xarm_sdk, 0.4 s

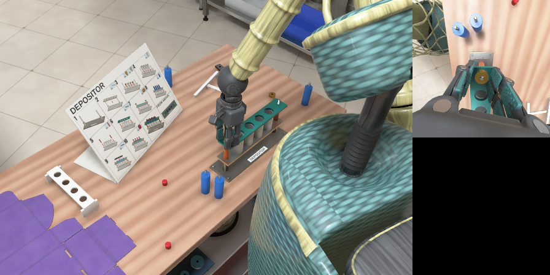R 516 -20 165, 0 1 -100, 100 5 0, 36. Base. Camera -257 457 1106, 62 -32 -72, -45 -90 2
arm.set_servo_cartesian([515.7, -19.8, 165.0, 179.8, -0.3, 93.0])
arm.set_gripper_position(274)
base.move(0.0, 0.0, 0.0)

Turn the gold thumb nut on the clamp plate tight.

arm.set_servo_cartesian([516.0, -20.3, 163.9, 179.7, 0.4, 144.3])
